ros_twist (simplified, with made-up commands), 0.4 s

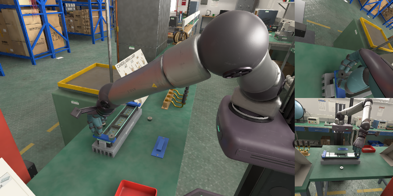R 591 129 914, 0 0 -100, 83 -55 0, 20, tips 15 28 124, 24 64 126, 6 64 125, -10 40 66, -21 39 60. Base. Camera 258 587 1376, 24 -84 -49, -95 -30 4

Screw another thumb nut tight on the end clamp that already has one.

twist: {linear: {x: 0.000, y: -0.001, z: 0.001}, angular: {x: 0.00, y: 0.00, z: -1.41}}
gripper: {position: 0.005}
thumb: {thumb_x: 0.001, thumb_y: 0.010, thumb_z: -0.003}
index: {index_x: -0.001, index_y: -0.007, index_z: -0.001}
middle: {middle_x: 0.000, middle_y: -0.003, middle_z: -0.001}
ring: {ring_x: 0.000, ring_y: 0.000, ring_z: 0.000}
little: {little_x: 0.000, little_y: 0.000, little_z: 0.000}
cmd_vel: {linear: {x: 0.000, y: 0.000}, angular: {z: 0.000}}
